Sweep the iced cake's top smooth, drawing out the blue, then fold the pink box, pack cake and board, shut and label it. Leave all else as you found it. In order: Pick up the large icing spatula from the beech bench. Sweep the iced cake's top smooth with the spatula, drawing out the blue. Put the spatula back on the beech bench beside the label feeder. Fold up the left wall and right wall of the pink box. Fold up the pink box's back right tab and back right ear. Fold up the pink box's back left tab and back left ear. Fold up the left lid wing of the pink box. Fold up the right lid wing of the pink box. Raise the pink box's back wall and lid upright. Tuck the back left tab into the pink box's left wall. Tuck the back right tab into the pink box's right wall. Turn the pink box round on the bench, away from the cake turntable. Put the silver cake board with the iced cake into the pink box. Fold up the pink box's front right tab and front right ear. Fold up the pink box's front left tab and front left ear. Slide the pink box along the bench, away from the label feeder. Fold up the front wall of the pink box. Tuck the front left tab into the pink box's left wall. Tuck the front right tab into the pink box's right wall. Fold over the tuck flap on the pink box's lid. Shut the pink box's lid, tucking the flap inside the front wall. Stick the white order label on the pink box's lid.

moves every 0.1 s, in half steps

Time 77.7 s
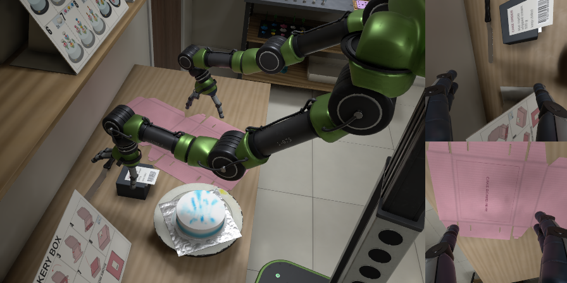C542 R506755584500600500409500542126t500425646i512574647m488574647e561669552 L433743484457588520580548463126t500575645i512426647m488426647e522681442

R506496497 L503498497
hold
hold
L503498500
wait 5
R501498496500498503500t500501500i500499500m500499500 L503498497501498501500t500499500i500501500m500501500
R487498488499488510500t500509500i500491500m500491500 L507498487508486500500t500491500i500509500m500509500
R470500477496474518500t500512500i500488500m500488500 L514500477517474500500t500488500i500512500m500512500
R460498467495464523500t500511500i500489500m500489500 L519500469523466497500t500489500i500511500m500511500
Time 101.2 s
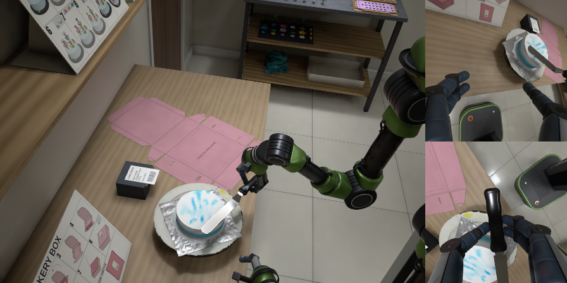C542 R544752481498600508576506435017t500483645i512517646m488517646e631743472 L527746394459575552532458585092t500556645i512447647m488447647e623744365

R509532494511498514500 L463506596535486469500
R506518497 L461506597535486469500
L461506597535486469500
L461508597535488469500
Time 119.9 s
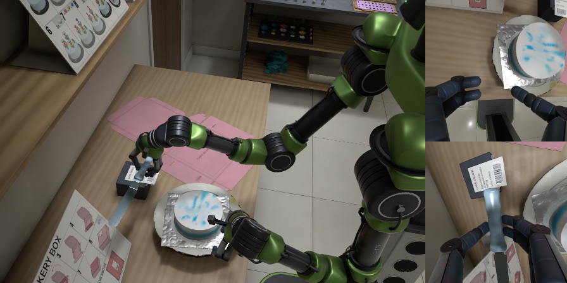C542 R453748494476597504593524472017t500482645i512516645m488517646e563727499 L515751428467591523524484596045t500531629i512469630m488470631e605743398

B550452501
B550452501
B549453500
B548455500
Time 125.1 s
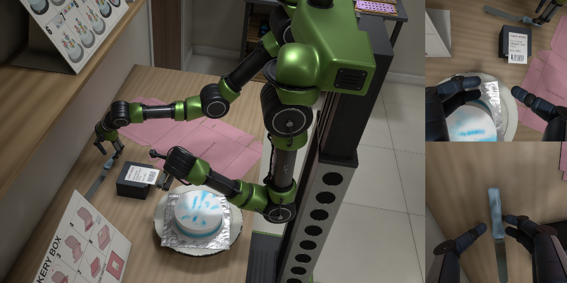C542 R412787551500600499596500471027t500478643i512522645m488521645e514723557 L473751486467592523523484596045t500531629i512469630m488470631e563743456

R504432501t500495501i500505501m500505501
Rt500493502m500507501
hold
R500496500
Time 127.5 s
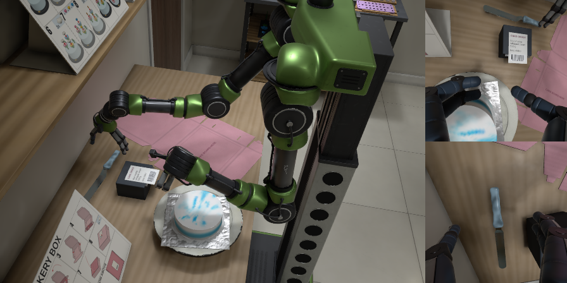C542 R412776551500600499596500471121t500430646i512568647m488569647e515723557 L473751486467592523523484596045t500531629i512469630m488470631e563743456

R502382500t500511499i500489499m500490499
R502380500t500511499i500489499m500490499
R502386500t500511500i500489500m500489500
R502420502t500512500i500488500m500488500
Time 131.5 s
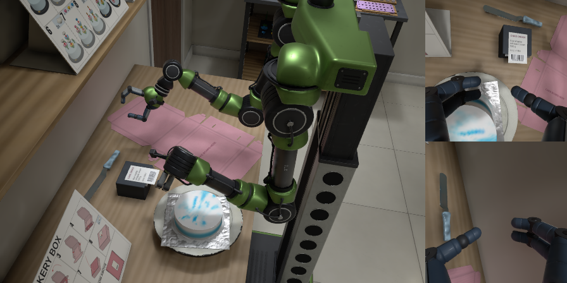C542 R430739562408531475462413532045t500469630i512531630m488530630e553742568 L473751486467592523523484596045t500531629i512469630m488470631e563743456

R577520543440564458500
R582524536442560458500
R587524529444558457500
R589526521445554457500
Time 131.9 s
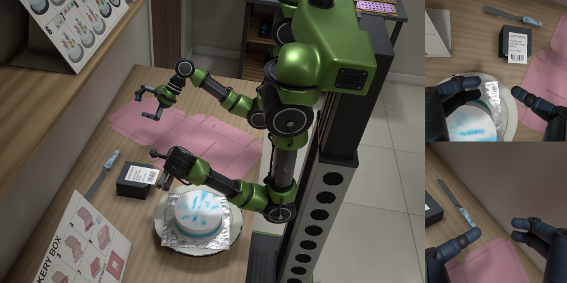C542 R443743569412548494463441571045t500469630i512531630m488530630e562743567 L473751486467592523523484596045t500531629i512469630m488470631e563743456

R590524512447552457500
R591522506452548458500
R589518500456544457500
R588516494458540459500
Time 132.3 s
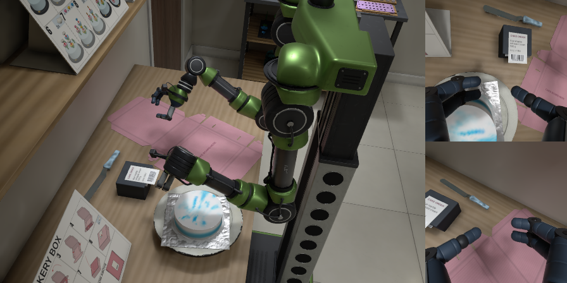C542 R459748571426567501476473593045t500469630i512531630m488530630e570744565 L473751486467592523523484596045t500531629i512469630m488470631e563743456

R586514491460536460500
R581510487465534464500
R574508485468530467500
R568504484472526468500
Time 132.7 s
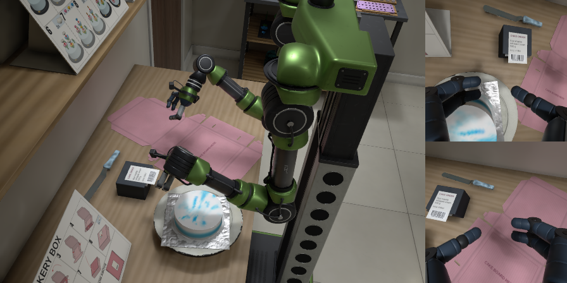C542 R473750569442582498493497600045t500469630i512531630m488530630e576744564 L473751486467592523523484596045t500531629i512469630m488470631e563743456

R562502485475522472500
R556500484479518475500
R548500485482516479500
R538498487485512482500
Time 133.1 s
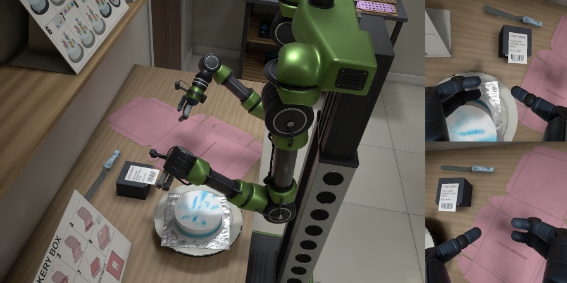C542 R482751566455589493505511599045t500469630i512531630m488530630e580743562 L473751486467592523523484596045t500531629i512469630m488470631e563743456

R531498490487510486500
R523498492492506489500
hold
R508498499
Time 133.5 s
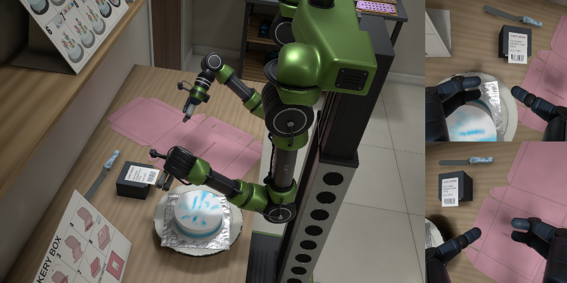C542 R486751565461591490510516598045t500469630i512531630m488530630e581743561 L473751486467592523523484596045t500531629i512469630m488470631e563743456

hold
hold
hold
B500500497
B499498488
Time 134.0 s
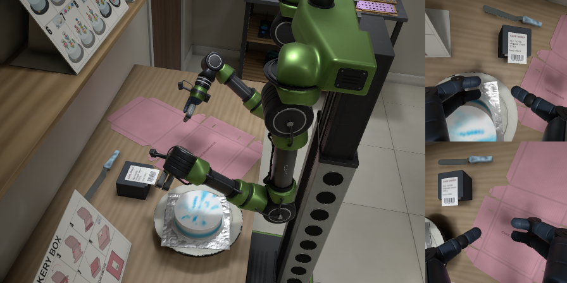C542 R487751566461591490511516598045t500469630i512531630m488530630e582743561 L473751487467592523524484596045t500531629i512469630m488470631e563743456

B497495473
B496493457
B495491445
B494489436
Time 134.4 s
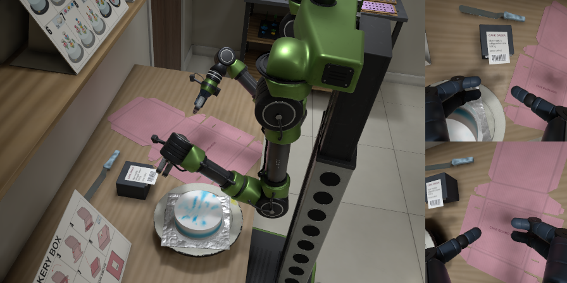C542 R499751581460592495525516596045t500469630i512531630m488530630e590743564 L473751505471591528537484591045t500531629i512469630m488470631e559743461

B493488431
B494489431
R501500497500502500500 B494490435
B495491442
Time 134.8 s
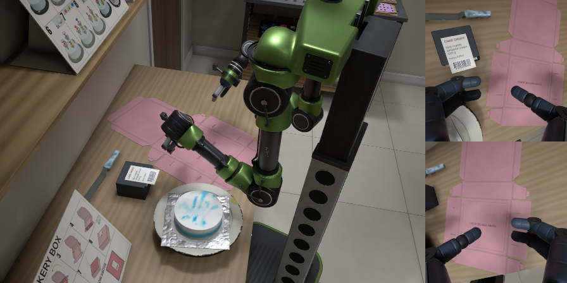C542 R519751601460591503544516588045t500469630i512531630m488530630e605743565 L479751532477592533555484582045t500531629i512469630m488470631e554743471

B496492454
R501498497500500500500 B497494468
B498497484
hold
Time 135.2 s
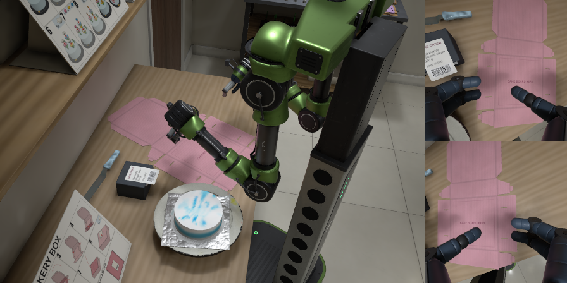C542 R529751608460591506551516584045t500469630i512531630m488530630e613743565 L483751542480592535561484577045t500531629i512469630m488470631e552743476

hold
hold
hold
hold
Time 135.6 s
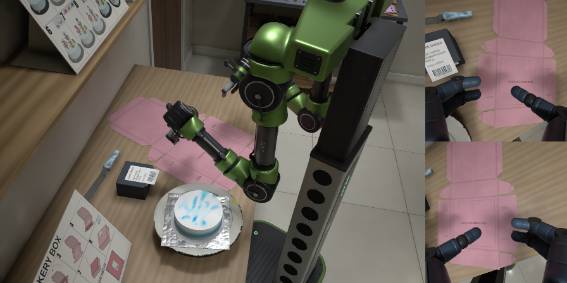C542 R528751607460592507551516585045t500469630i512531630m488530630e613743565 L483751541480592535561484577045t500531629i512469630m488470631e552743476

hold
E499509
E497524
E496534
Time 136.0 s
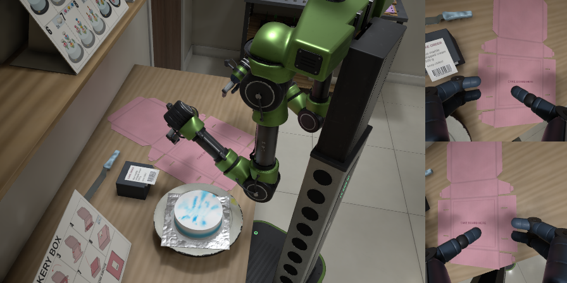C542 R528751607460592507551516585045t500469630i512531630m488530630e613743565 L483751541480592535561484577045t500531629i512469630m488470631e552743476

E496529
hold
hold
hold
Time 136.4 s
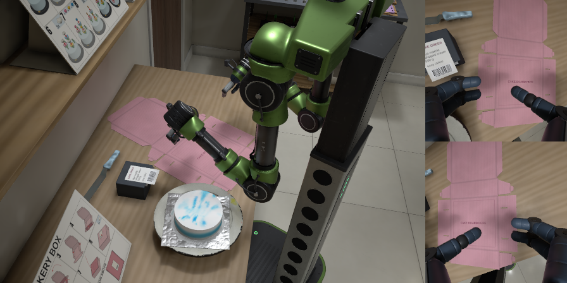C542 R528751607460592507551516585045t500469630i512531630m488530630e613743565 L483751541480592535561484577045t500531629i512469630m488470631e552743476

hold
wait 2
R510540510491500491500 L494540492495500489500
R515580521484500482500 L489582485488500479500
R520614528478500474500 L484614482483502470500
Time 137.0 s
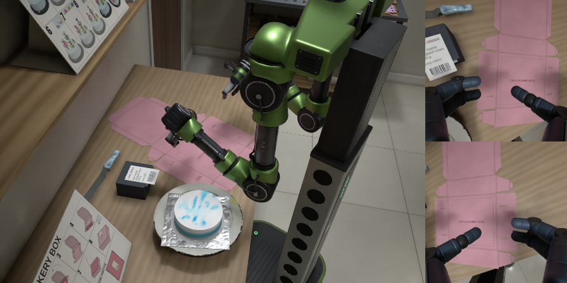C542 R530756609464593503552517584045t500469630i512531630m488530630e612743565 L482756540484593532560483578045t500531629i512469630m488470631e552743477

R519624530476500470500 L484624482481502467500
R518628524476500470500 L485628483481502467500
R514628519477500472500 L488628487482502468500
R511630512481500477500 L493630490484502475500
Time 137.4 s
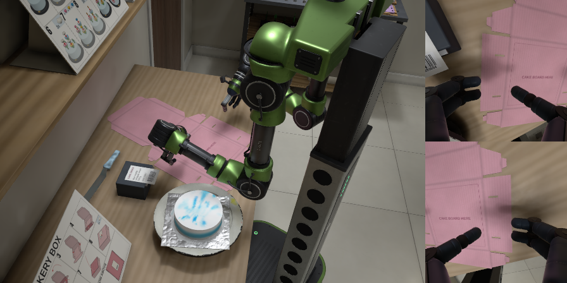C542 R532778613480597489555520581045t500469630i512531630m488530630e608744569 L480778538503597522558480579045t500531629i512469630m488470631e546744479

R506626505485500483500 L498626494489500481500
R504608502 L502608496
R503584500496500495500 L502584499496500495500
R503558498 L502558499
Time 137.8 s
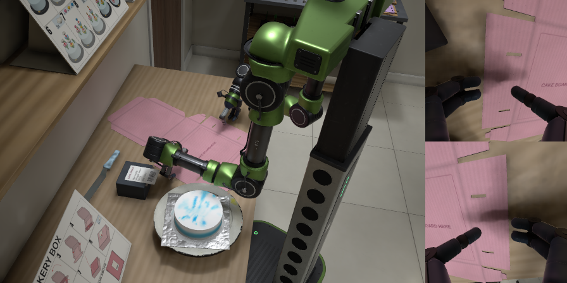C542 R533797614488598483556521580045t500469630i512531630m488530630e606744572 L479797537512598517556479580045t500531629i512469630m488470631e543744481

R500538497 L503538500
R500522497 L503522500
hold
Rm500501501 Lm500499501
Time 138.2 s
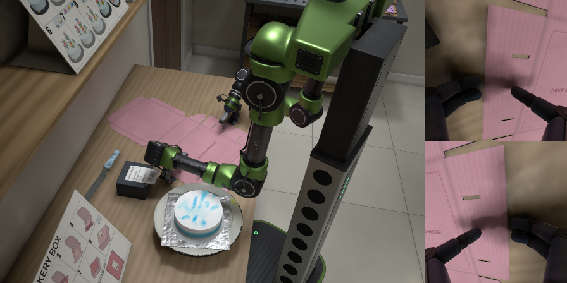C542 R533801614488598483556521580044t500469630i512530629m488529629e606744572 L479801537512598517556480580044t500531629i512470629m488471629e542744481

Ri500501502 Li500499502
Rm500502502 Lm500498502
Ri500501503
R498506494m500502503 L504506502i500499503
R496504491i500502503 L509504506m500498503
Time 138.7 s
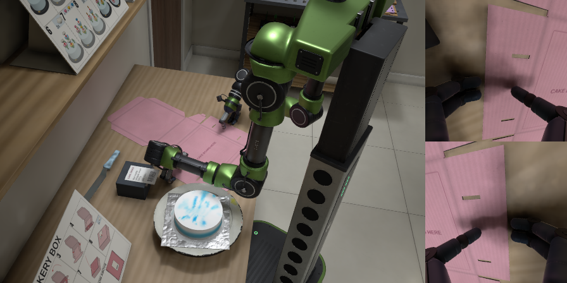C542 R533801614488598484557520580044t500469630i512530630m488530630e606744572 L479801537511598516557480580044t500531629i512470630m488470630e542744481

R492504486i500502503m500503503 L511504509i500499503m500497503
R491506484i500501503 L514504512
R493506483 L514506512
R495506486 L511504512i500500502
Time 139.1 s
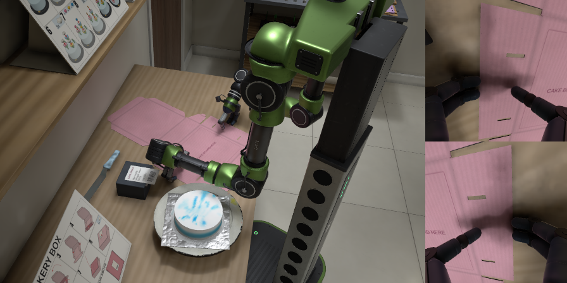C542 R532801612488598484556520580046t500469630i512532631m488532631e606744572 L481801539511598516557481580046t500531629i512468631m488468631e543744481

R496500488m500500502 L507500507m500500502
R499492491 L506492505
R499484491i500497501m500498501 L508484504i500503501m500502501
R499476491m500496500 L508474504i500504500m500503500
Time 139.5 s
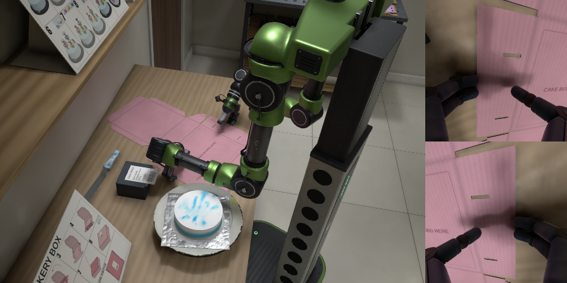C542 R531799611488598483556520580049t500469630i512535633m488535633e606744571 L481799540512598516556480580049t500531629i512465633m488465633e543744481

R499466491i500494499m500495499 L508464504i500506499m500505499
R496458488i500493498m500493498 L507456507i500507498m500506498
R493450483i500492497m500492497 L512452513i500508497m500507497
R486446478i500491496m500492496 L517446520i500509497m500508497
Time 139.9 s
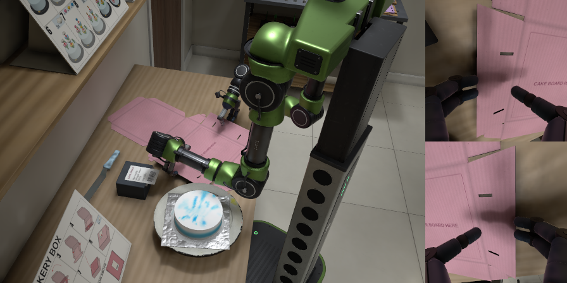C542 R531792610488598483556520580049t500469630i512535633m488535633e607744571 L482792540512598516556480580049t500531629i512465633m488465632e544744480

R479452468i500491496m500491496 L524452530i500509496m500509496
R471470457i500491497m500491497 L532468541i500509497m500509497
R463486445497500502500i500491497m500491497 L540486552503500498500i500509497m500509497
R455500434494500505500i500490498 L549500564506500495500i500510498
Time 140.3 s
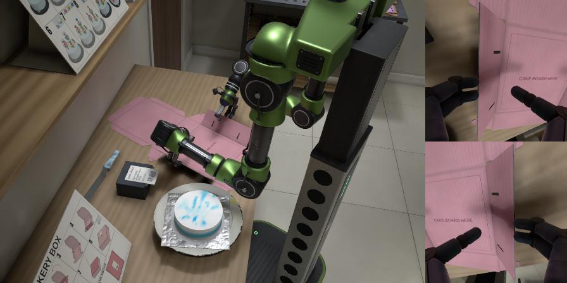C542 R527785604488598485557519580047t500469630i512532627m488532627e607743571 L486785546510598516556481580046t500531629i512468627m488468627e544743480

R450518428487498507500m500490500 L552518571511500492500i500510500m500509500
R449540426486498508500i500492503m500492503 L552540571513502488500m500507503
R456558436483500507500i500498506m500501509 L545558562512500486500i500501505m500499508
R464560447483500510500i500505508m500508510 L535556551515500487500i500496506m500493508
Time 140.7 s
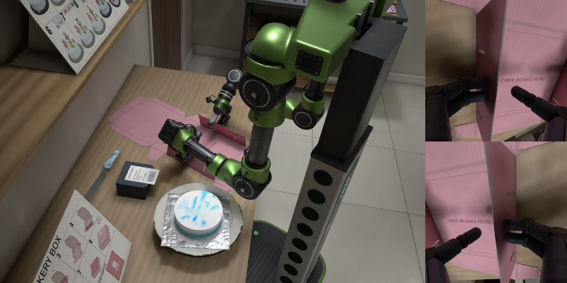C542 R519790593485596478556526579037t500469630i512522627m488523629e608744570 L494790557516596521555474579037t500531629i512477627m488477628e545744480

R475536462482500513500i500506506m500506505 L527536537517500490500i500495505m500493504
R486532471485500513500i500507505m500506502 L524532522517500490500i500493505m500493502
R493532480488500511500i500507502m500506501 L518532514516500491500i500493504m500494502
R495534486i500506501 L511532509i500494503m500497500
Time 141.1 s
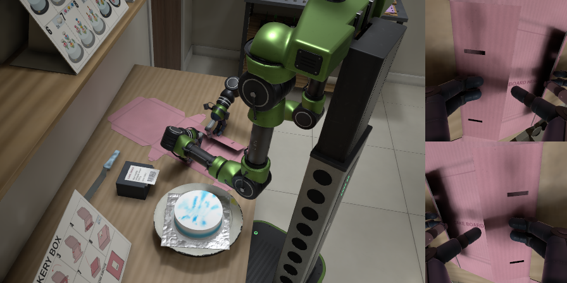C542 R516796588479593471554536576043t500469630i512528631m488529631e608744570 L497796562521593530554464576043t500531629i512472631m488470631e545744480

R495530494495500504500i500505500m500502499 L505530506i500494502
R496522495i500505500 L504522505i500495501
R498514497m500502500 L502514503i500495501
Li500494501
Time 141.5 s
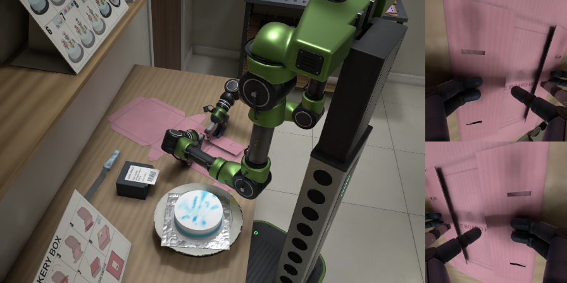C542 R515798588478593470553537576044t500469630i512529629m488530629e608744570 L498798562521593531554463576044t500531629i512472630m488470630e544744480

L501512502i500494502m500500501
Ri500505503m500502502
R502492503m500502503 L498492497i500493503
R509460513i500505504 L492460489i500492503m500499502
R520428528500500500500i500505504m500503503 L480428472500500500500m500499502
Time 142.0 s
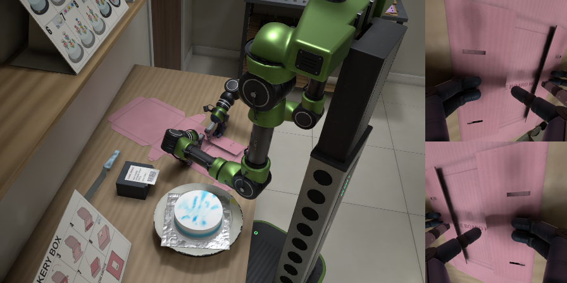C542 R516797588479593470553537576046t500469630i512532631m488531631e608744570 L497797562521593530554463576046t500531629i512468631m488469630e545744480

R533408545503500498500m500500501 L469408453497500502500
R547410558508500494500m500499500 L461410437492500506500i500499500m500501500
R555422569515500489500i500497498m500498499 L453422425485500511500i500504499
R547442562515500489500 L458442434484500509500i500505498
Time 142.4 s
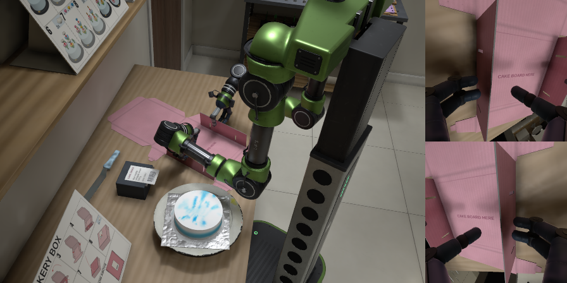C542 R522782597481594473554533577047t500469630i512534633m488531632e608744570 L491782553518594527554467577047t500531629i512465632m488469631e545744480

R529466541 L472466458
Ri500498499
R505496506 L495496494
hold
